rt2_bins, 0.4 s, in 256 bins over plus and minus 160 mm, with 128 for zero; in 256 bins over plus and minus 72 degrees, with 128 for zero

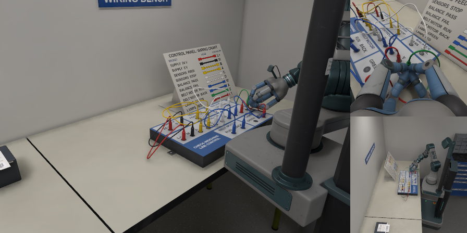R 404 -176 898, 43 70 -57, 48 -71 -51, 6, tips 0 -15 155, 12 0 155, 0 10 153, -9 0 153. Base. Camera -371 663 1317, 79 -46 -41, -50 -86 0

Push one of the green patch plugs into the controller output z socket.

0 127 127 125 126 131 127 255 128 128 128 128 128 128 128 128 128 128 128 128 128 128 128
